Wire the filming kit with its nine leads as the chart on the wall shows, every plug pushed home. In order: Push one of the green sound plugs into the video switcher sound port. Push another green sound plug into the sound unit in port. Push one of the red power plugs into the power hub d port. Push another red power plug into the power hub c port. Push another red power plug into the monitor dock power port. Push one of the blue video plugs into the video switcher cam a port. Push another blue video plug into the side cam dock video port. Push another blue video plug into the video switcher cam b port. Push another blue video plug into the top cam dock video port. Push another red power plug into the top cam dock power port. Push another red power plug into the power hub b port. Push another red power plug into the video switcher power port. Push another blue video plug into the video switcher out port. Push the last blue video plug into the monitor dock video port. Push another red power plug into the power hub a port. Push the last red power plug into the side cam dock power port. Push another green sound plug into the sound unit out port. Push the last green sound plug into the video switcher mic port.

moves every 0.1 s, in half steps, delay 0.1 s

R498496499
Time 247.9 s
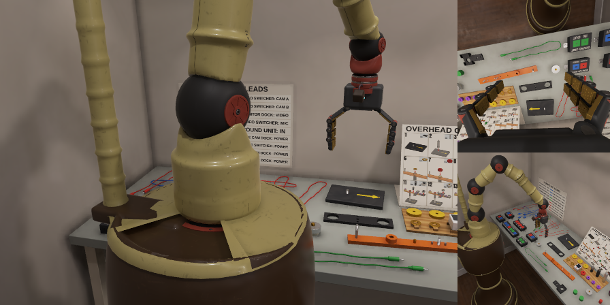C519 R585589502500600500408500540132e531445452

B500505500
B501516500
R493498499 B502531500
B502544500
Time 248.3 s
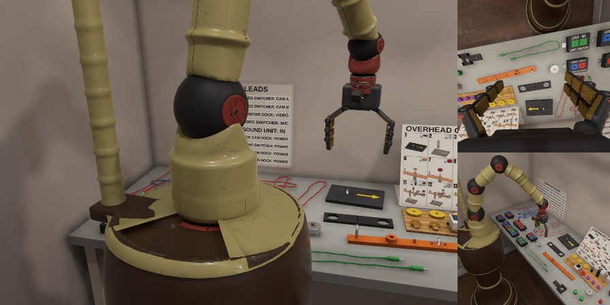C519 R582589504499600500408499540132e529445453

B503552500
B503555500
B503552500
R508498493 B502544500
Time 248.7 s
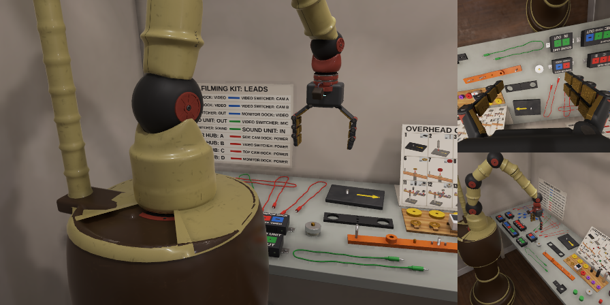C519 R558589516500600499408500540132e506445465

B502532500
B501516501
hold
hold
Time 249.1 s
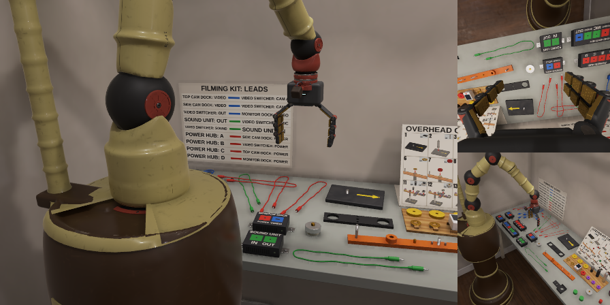C519 R551589519500600499408500540132e499445469

hold
hold
hold
hold
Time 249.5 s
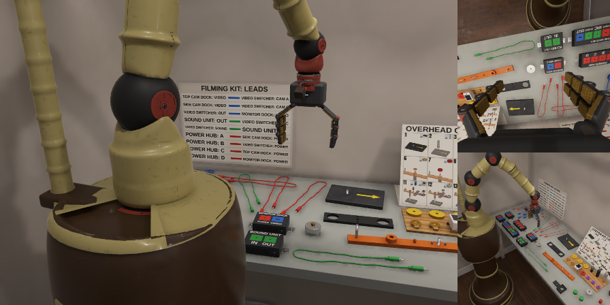C519 R552589519500600500408500540132e498445469

hold
hold
R485478519500494500460
R469458539500488500460
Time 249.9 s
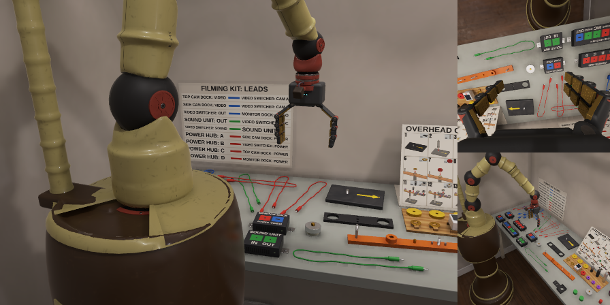C519 R551589519500600499408500540132e498445469

R458442556501484498460
R453440560500484500500
R453438563500482500500
R455440561502482501460
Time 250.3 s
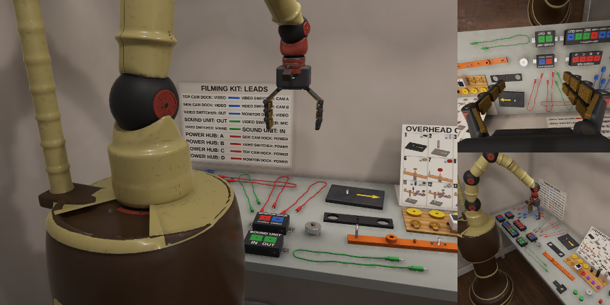C519 R542576533501600499404501527120e490441470

R457438561502482501460
R457438561500484503460
R456438559500484503460
R455440561502482501460
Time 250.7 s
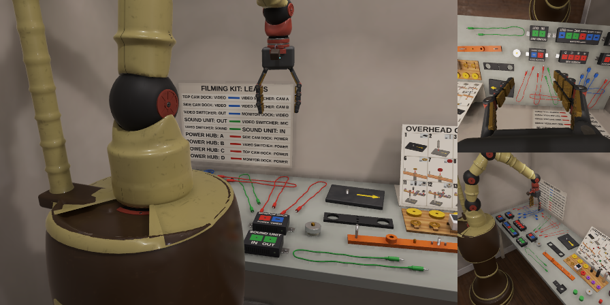C519 R533565545500600499401500517089e485439471

R455440561502482501460
R456440559502482501460
R456440559502482501460
R459440559502484501465
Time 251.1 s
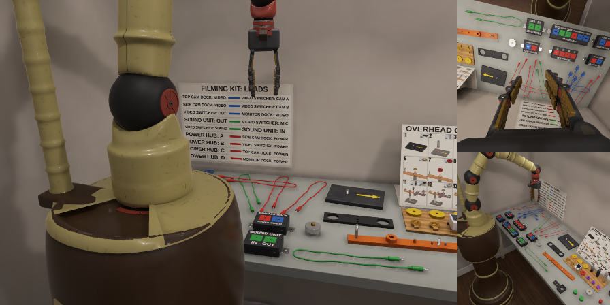C519 R523551559500600500400500502047e480438474

R460442557500484500500
R461446553500484500500
R468454544502486501500
R477464533502490501500
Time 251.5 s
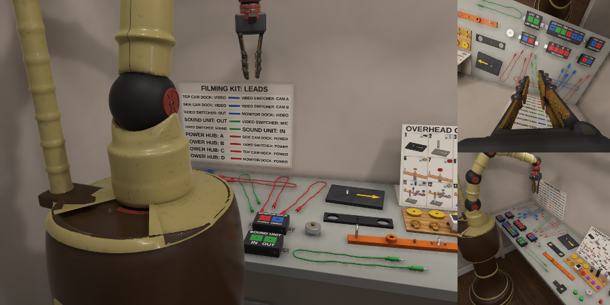C519 R515541570501600500400501491022e478438477

R488480516
hold
hold
hold
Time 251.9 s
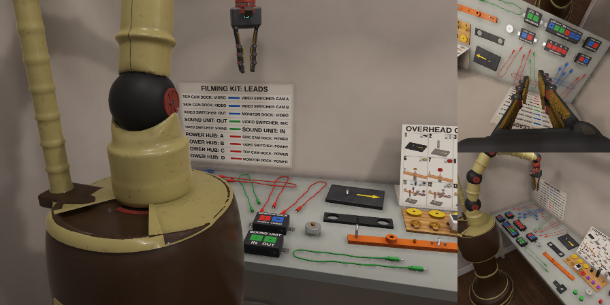C519 R513538574500600500401500488022e477439479

R501496496
hold
R501494496
R502494494
R502494494
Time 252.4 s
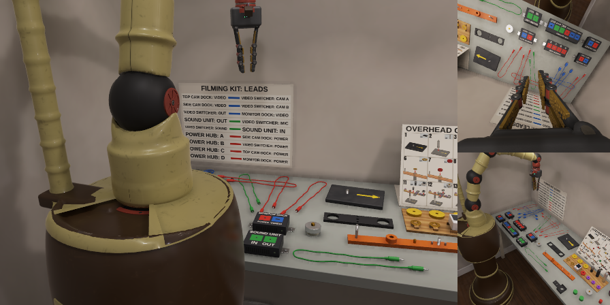C519 R513537573500600500401500488022e477438479

hold
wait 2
R501498496
R501504496e504512511
R501512496e504520511
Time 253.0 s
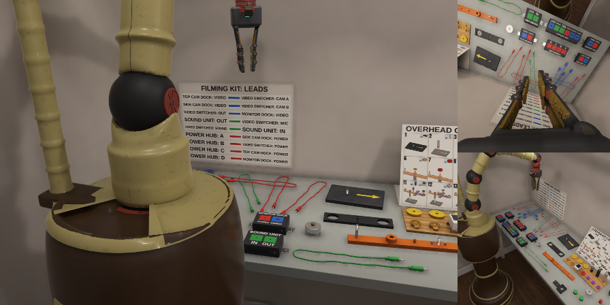C519 R513538573500600500401500488022e477439478

R501518496e504528511
R502524497e504534511
R502530497e504540511
R501538496e504544511
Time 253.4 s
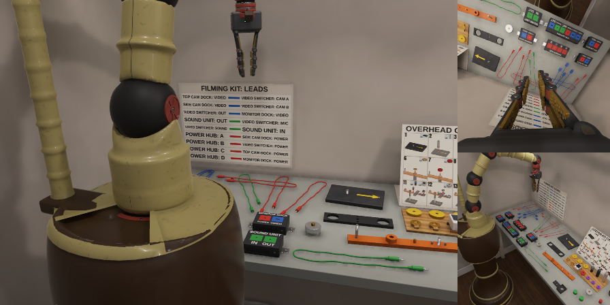C519 R513542573500600500401500488022e477442479

R501542496e504546511
R501546496e506548512
R501544496e506548512
R501538496e504546511
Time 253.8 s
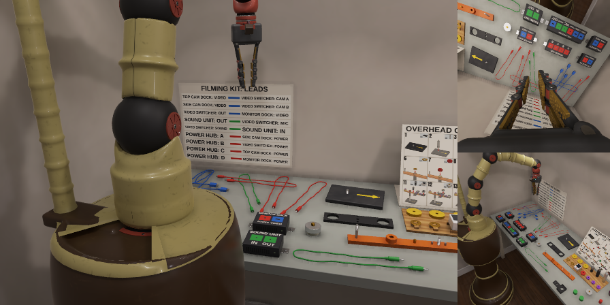C519 R513553573500600500401500488022e477453479

R501534498e504546511
R501536498e504546511
R501538496e504546511
R501536496e504544508
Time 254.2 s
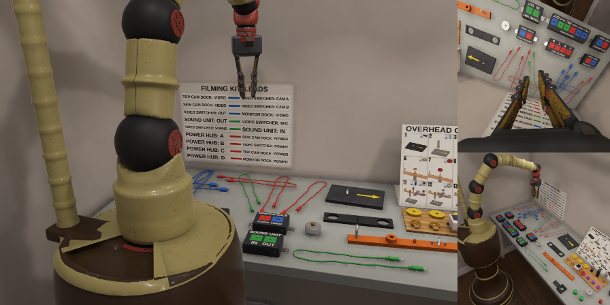C519 R513561573500600500401500488022e477462479

R501534496e504544508
R501536496e504546511
R501538496e504546511
R501538498e504546511
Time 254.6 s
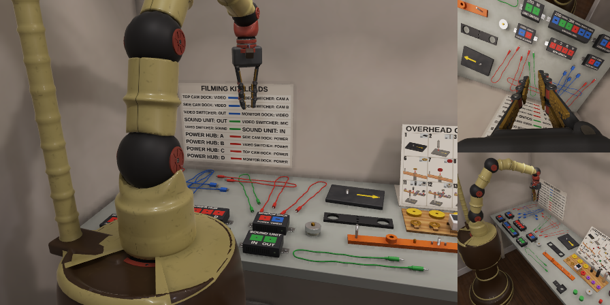C519 R513568573500600500401500488022e477468479

R501536498e504546511
R501536496e505546509
R501536496e504546508
R501536496e505546509
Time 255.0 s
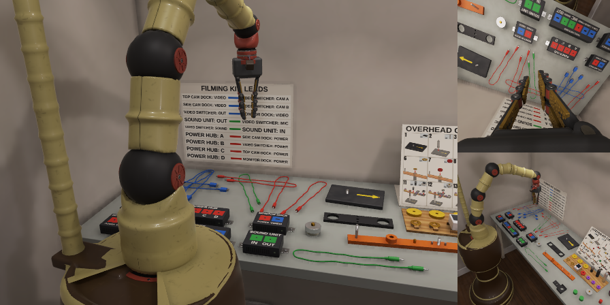C519 R513578573500600500401500488022e477479479

R502536497e504546511
R502536497e504546511
R500538497e504546511
R500538497e503544510
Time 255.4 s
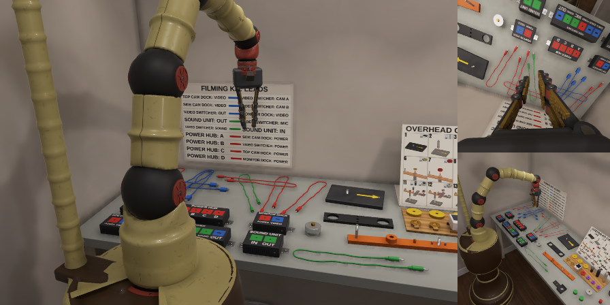C519 R513585573500600500401500488022e477485479

R501538496e504544511
R502534497e504544508
R502536497e505546509
R500536497e504546508
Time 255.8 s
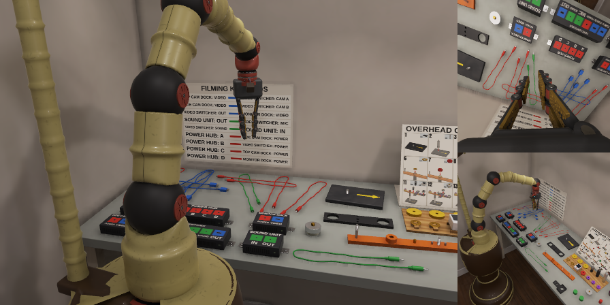C519 R513595573500600500401500488022e477496479

R500538497e504546508
R500536497e504544508
R502536497e505544509
R502534497e504544508
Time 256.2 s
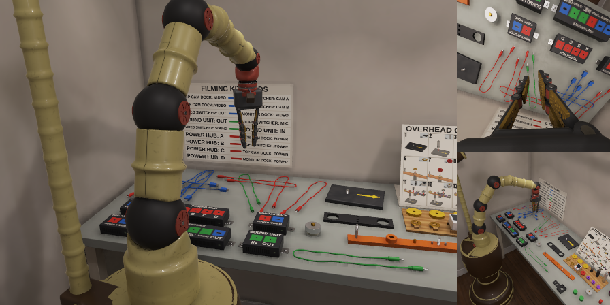C519 R513603573500600500401500488022e477504479

R501536496e504544508
R500536497e504544508
R500536497e504544508
R501536498e505544509
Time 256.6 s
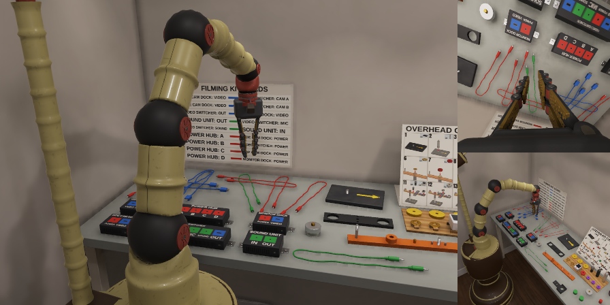C519 R513612573500600500401500488022e477512479

R502536497e505542509
R502534497e504542508
R501536496e504542508
R500534497e504542508
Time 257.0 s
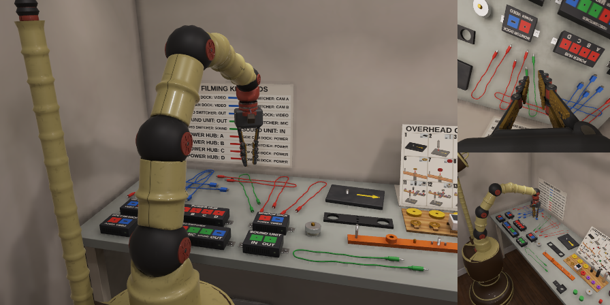C519 R513620573500600500401500488022e477520479

R500532497e504542508
R501532498e504542508
R502534497e504542508
R502534497e504542508
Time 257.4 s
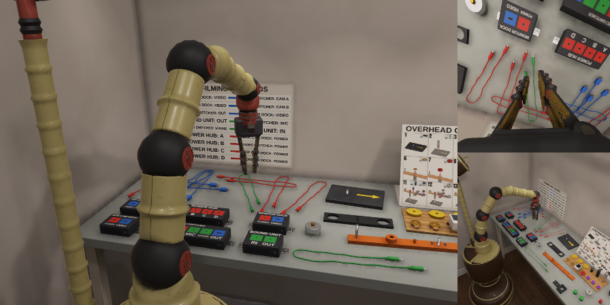C519 R513627573500600500401500488022e477528479

R500530497e502542507
R500522497e502540504
R500514497e503530505
R502508497e502520507
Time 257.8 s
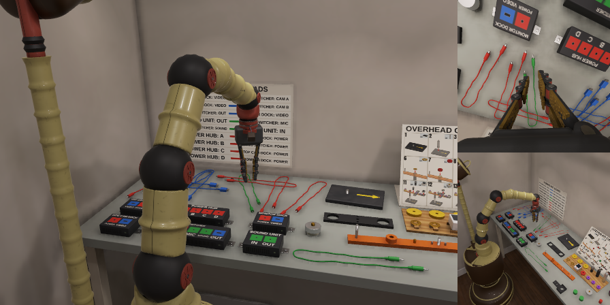C519 R513634573500600500401500488022e477535479

Re504510508
hold
hold
R500498497
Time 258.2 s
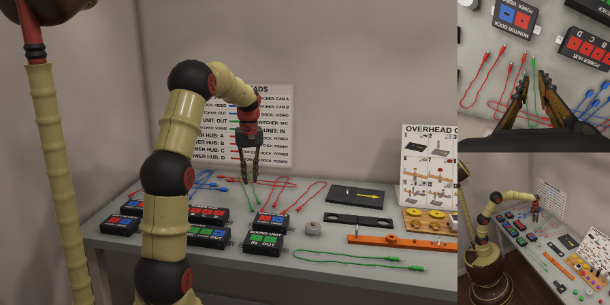C519 R513635573500600500401500488022e477536479

hold
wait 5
R502522491
R504548485
R504570485
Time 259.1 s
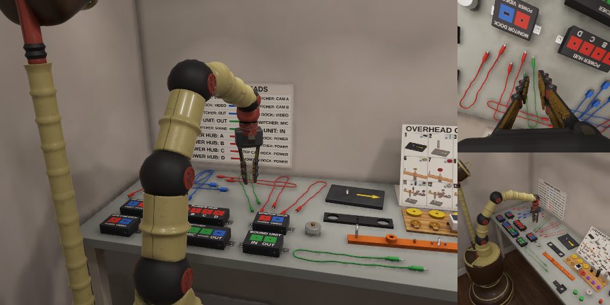C519 R513638572500600500401500488022e477537479

R502572491502500501500
R501570493
R501560496
R501550496
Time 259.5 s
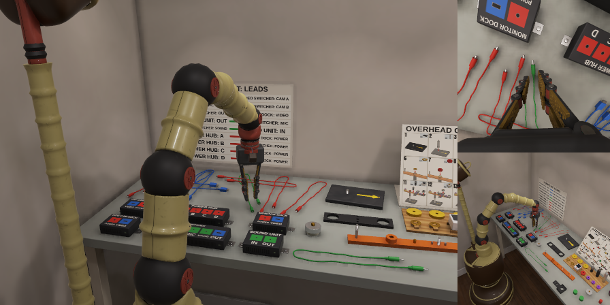C519 R513653571500600500401500488022e479540483

R500540497
R500526497
R500514497
R501504498
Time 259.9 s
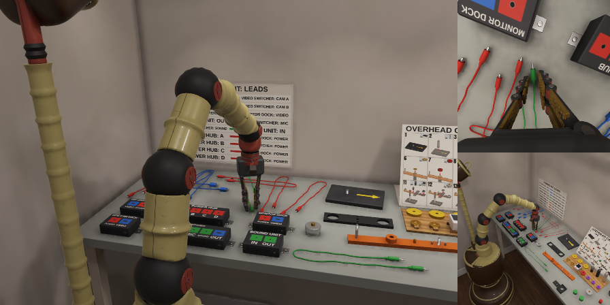C519 R513661571500600500401500488022e480542485

hold
hold
R501504498500500500490
R501504498500500500490
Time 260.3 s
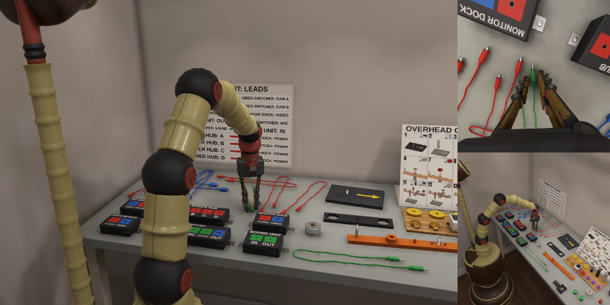C519 R513661571500600500401500488022e480542485

R501504498500500500490
hold
hold
R500504497502500501492
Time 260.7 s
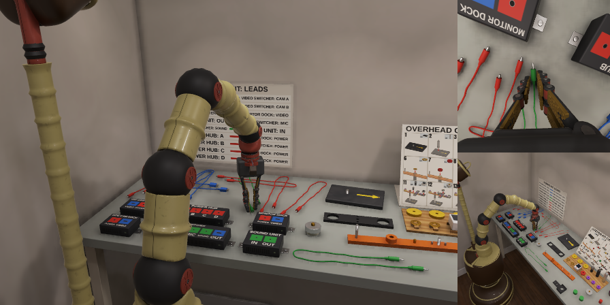C519 R513661571500600500401500489012e480542486

hold
hold
R498502496500498500496
hold
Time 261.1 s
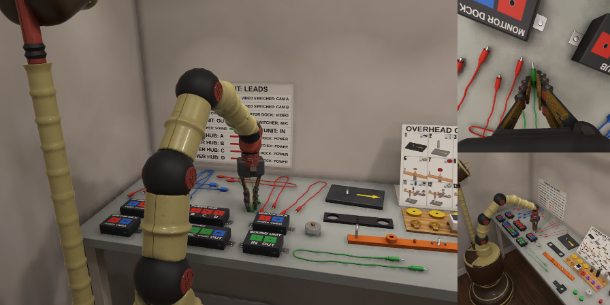C519 R513661571500600500401500488011e480542485

hold
hold
R500472497502502501500
R499440494504504501500
R499410492514510501500
